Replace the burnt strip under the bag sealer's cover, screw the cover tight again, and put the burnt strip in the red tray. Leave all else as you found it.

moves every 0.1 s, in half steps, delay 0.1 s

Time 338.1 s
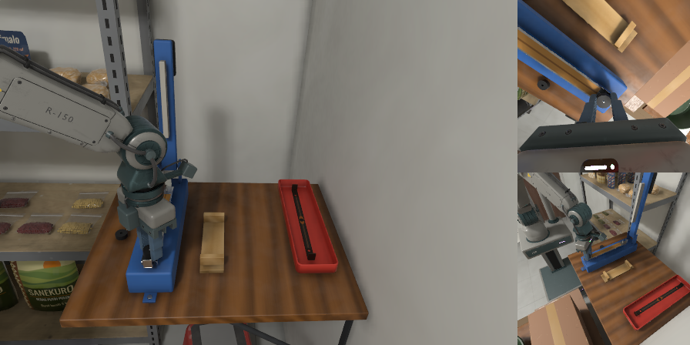C532 R454625374500600500582500443034e394520328

R499498498500392500500
R499498498500392500500
R497500500500392500500
R497502500500392500500
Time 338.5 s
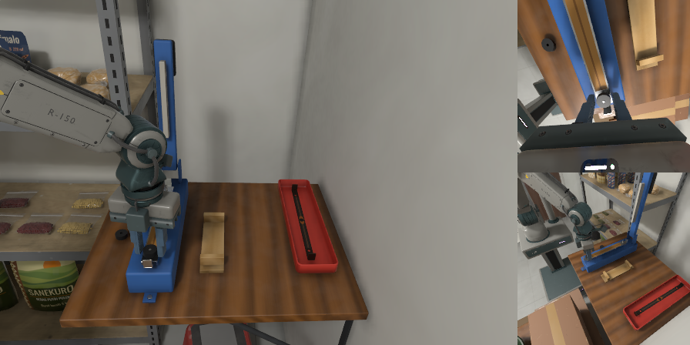C532 R454624374500600500598500521033e397521323

R499500498500392500500
R499498498500400500500
R500500500500438500500
R500502500500484500488
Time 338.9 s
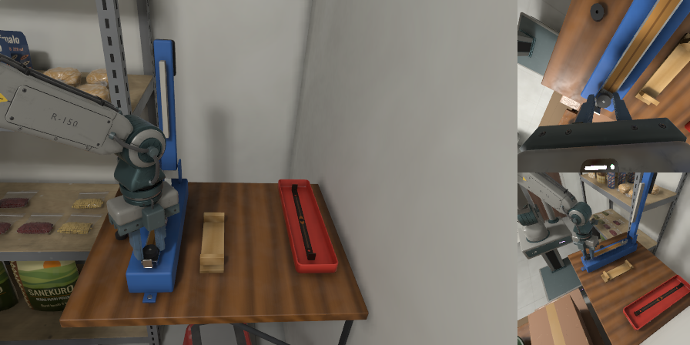C532 R454624374500600500564500577033e400522319

R500500500500542500500
R501500502500588500494
R501500502500606500500
R501500502500608500500
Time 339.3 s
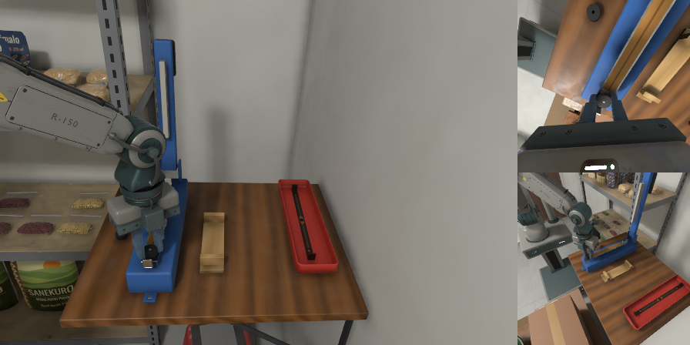C532 R454624374500600500594500535024e397521323

R503500500500608500500
R502500499500608500500
R502500499500608500500
R502500499500602500500
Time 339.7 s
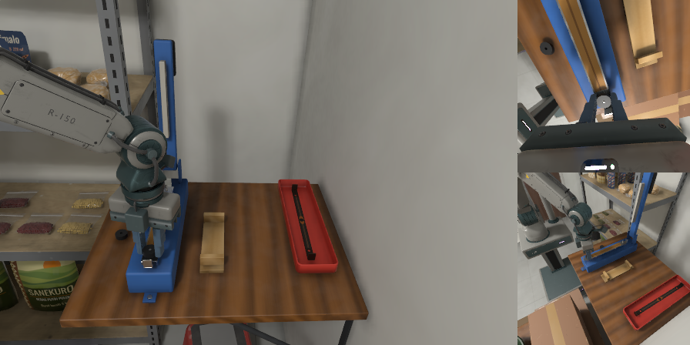C532 R455625374500600500590500456024e394520328

R500500500498564501500
R500500500498514501510
R498500501500458500508
R498500501500414500500
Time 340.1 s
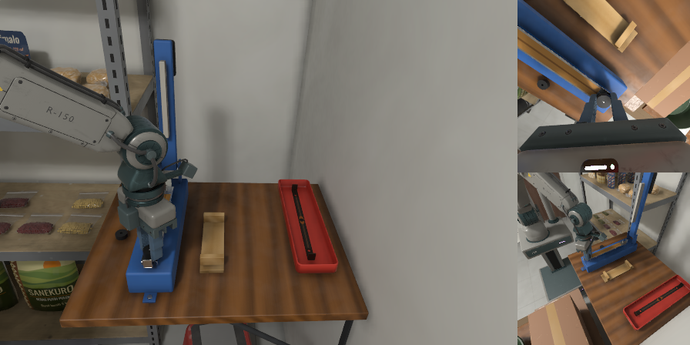C532 R454625374500600500582500443032e394520329

R499500498500394500500
R499498498500390500500
R497498500500392500500
R497500500500392500500
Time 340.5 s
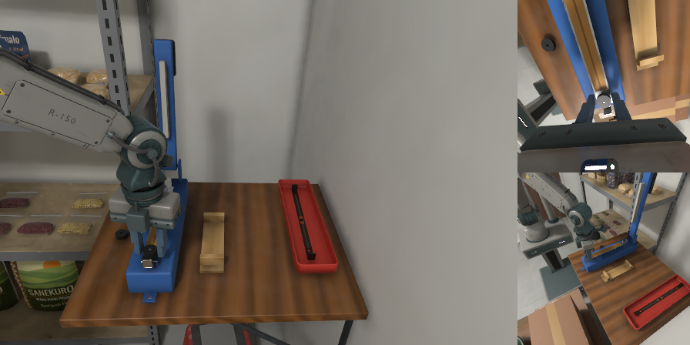C532 R454624374500600500599500511032e396521324

R499502498501392502500e520510470
R499500498501400502500
R499500498500438500500
R498500501500486500488
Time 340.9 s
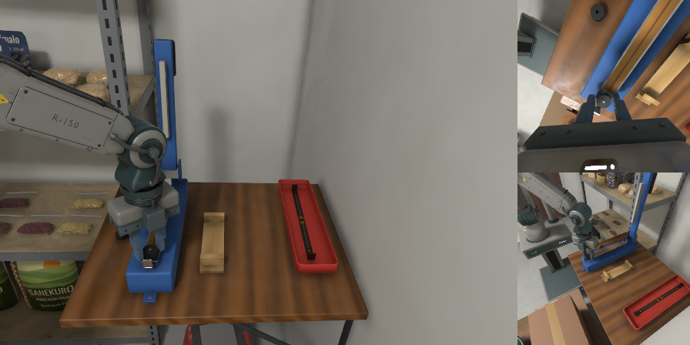C532 R454624374500600500563501577032e400523319

R501500502500542500500
R503500500500586500500
R503500500500606500500
R503500500499610498494
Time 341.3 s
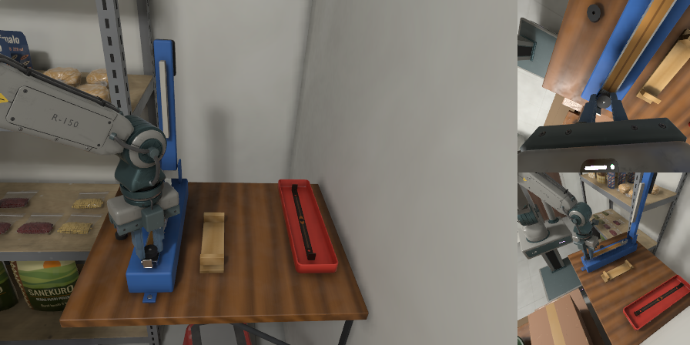C532 R454625374499600500589501545024e398522322

R502500499499608498500
R502500499499608498500
R502500499499608498500
R500500497497600500500
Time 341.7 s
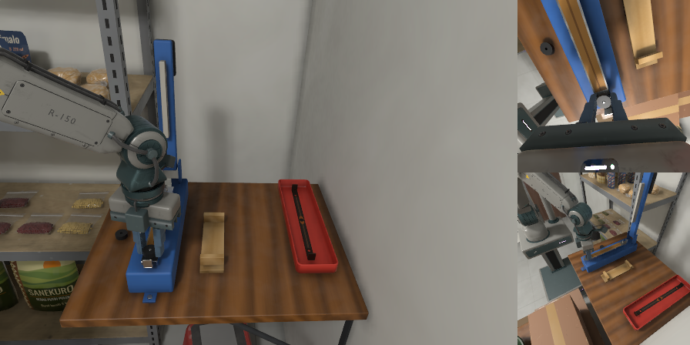C532 R455625374500600500594500465024e394520328

R499500498498562501500
R499500498500516500510
R497500500500458500508
R498500501500412500500
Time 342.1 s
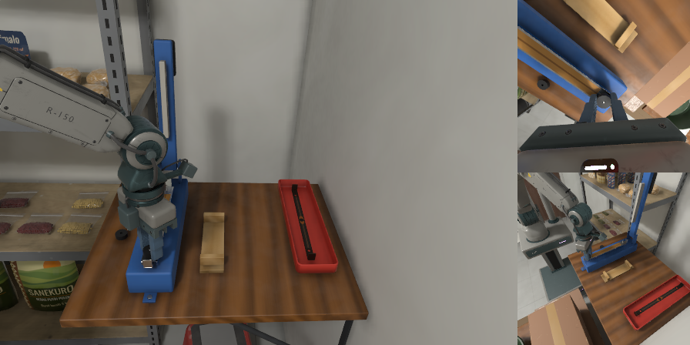C532 R455625374500600500578500437034e394520329

R500500500500394500500
R499498498500392500500
R497498500500392500500
R497500500500392500500
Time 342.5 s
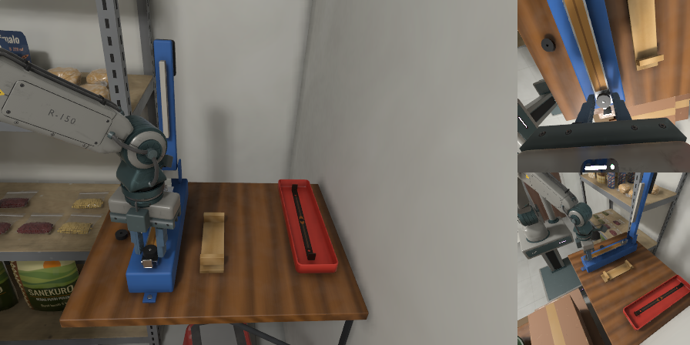C532 R454624374500600500599500511032e397521324

R499502498500392500500
R499500498500400500500
R500500500500438500500
R500500500501486502488
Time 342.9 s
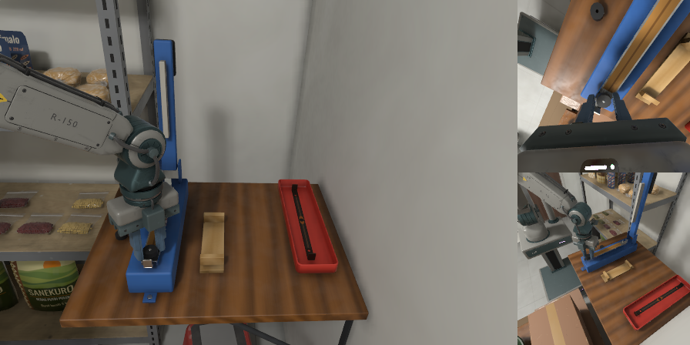C532 R454624374500600500565500576032e399522320

R500500500500542500500
R501500502500586500500
R501500502500606500500
R501500502500608500494
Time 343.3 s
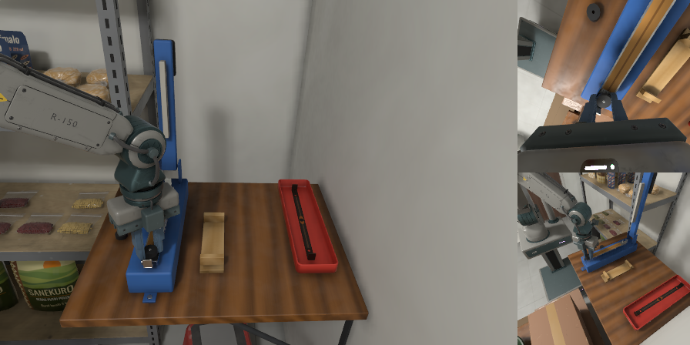C532 R454625374500600500589500545024e397521323

R501500502499608498500
R501500502497608500500
R502500499500608500500
R502500499500602500500
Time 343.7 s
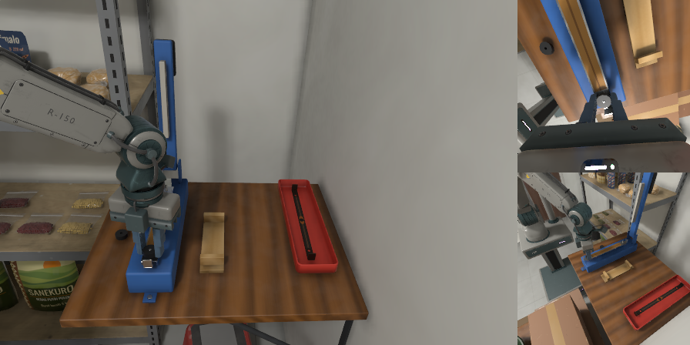C532 R454625374500600500594500465024e394520328

R500500500500564500500
hold
hold
R500500500500500500500
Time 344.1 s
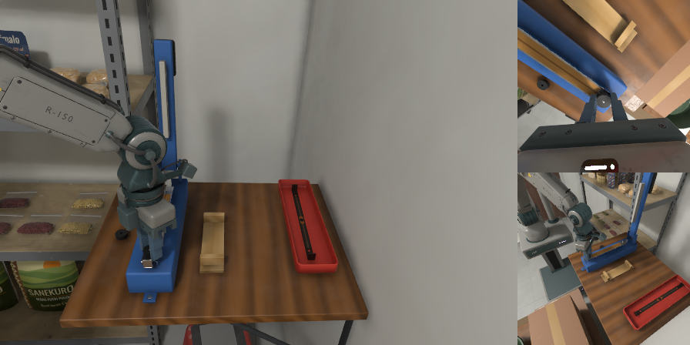C532 R455625374500600500574500432024e393520330

R500500500500492500510
R498500501500454500508
R498500501500414500500
R499500498500396500500
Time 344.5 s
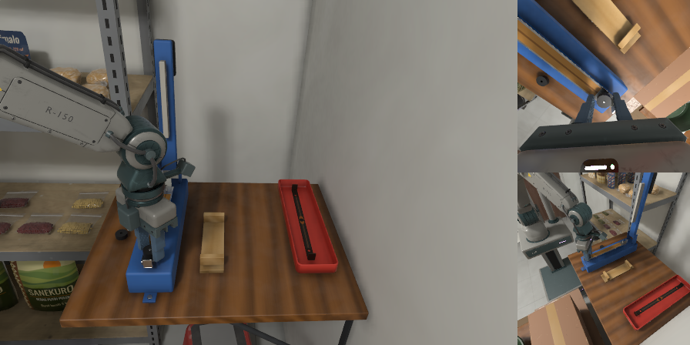C532 R454625374500600500592500461032e394520328

R499500498500392500500e518506471
R497500500500392500500
R499500498501392502500
R497500500501392502500
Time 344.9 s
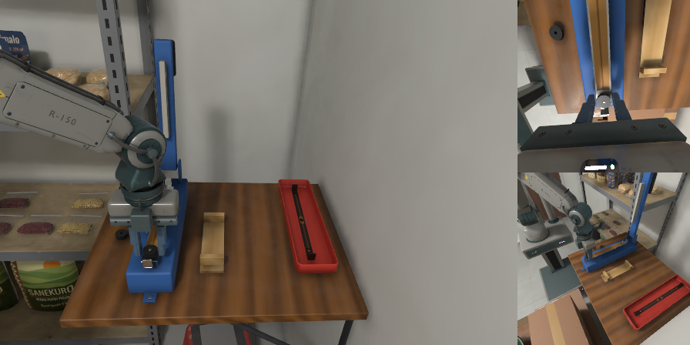C532 R454625374500600500595500531032e398522322

R500498500500400500500
R500500500500438500500
R500500500500486500488
R500500500500542500500
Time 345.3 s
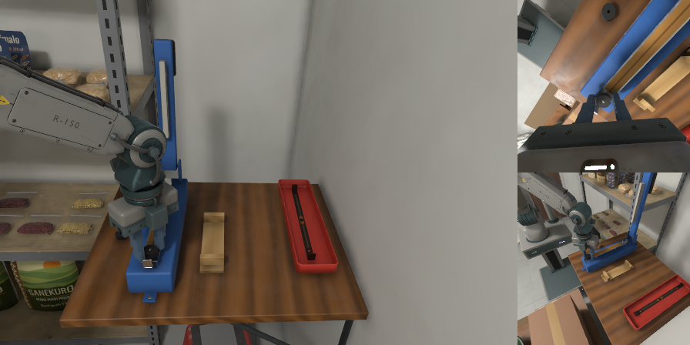C532 R454625374499600500563501578032e400523319

R501500502502586499500
R501500502500606500500
R501500502500608500494
R501500502499608498500
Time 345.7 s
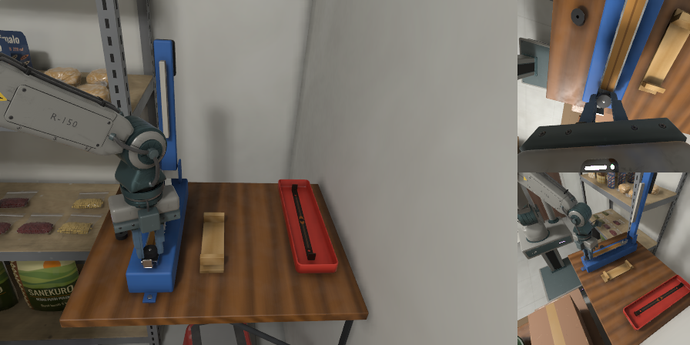C532 R454625374499600500599500515024e397521324

R501500502499608498500
R501500502500608500500
R502500499500600500500
R500500500500562500500
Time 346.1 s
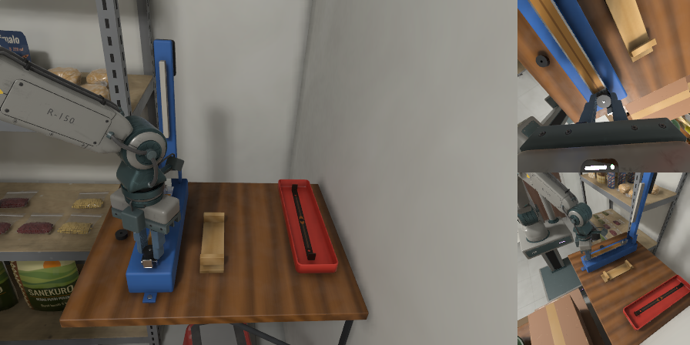C532 R455625374500600500585500447024e394520329

R500500500500516500510
R498500501500458500508
R498500501500414500500
R499500498500396500500
